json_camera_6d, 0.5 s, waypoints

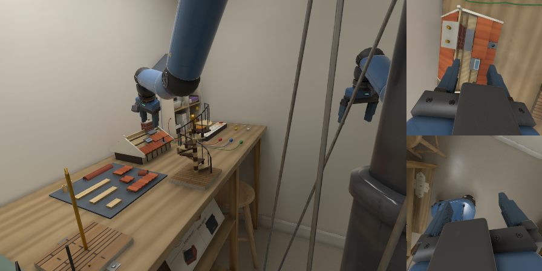R 585 -63 865, 8 88 46, 99 -10 2, 94. L -240 -62 1012, -8 72 69, 86 40 -33, 56. Base. Camera 1235, -4 -95 -31
{"right": {"position": [0.585, -0.063, 0.865], "rotation": [-0.065, -0.456, 0.887, 0.995, -0.102, 0.021], "gripper": 0.094}, "left": {"position": [-0.240, -0.062, 1.012], "rotation": [0.510, -0.564, 0.650, 0.857, 0.399, -0.327], "gripper": 0.056}, "base": [0.000, 0.000, 0.000]}

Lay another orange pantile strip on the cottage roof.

{"right": {"position": [0.585, -0.063, 0.865], "rotation": [-0.065, -0.456, 0.888, 0.995, -0.102, 0.020], "gripper": 0.094}, "left": {"position": [-0.328, 0.037, 0.868], "rotation": [0.436, -0.486, 0.757, 0.891, 0.114, -0.439], "gripper": 0.056}, "base": [0.000, 0.000, 0.000]}
